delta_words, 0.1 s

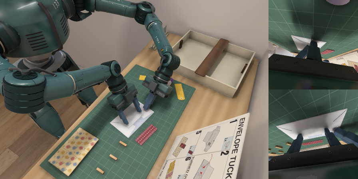R -6 639 444, 38 86 -33, 67 0 75, 68. L 55 640 490, -43 77 -48, 74 -1 -67, 0. Base. Camera 665, 0 74 67, 100 0 0

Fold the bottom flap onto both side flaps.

R left 4 up 21 near 12 tipaway 6 cw 2 tipleft 1 open 40 L down 3 tipaway 0 B500500500
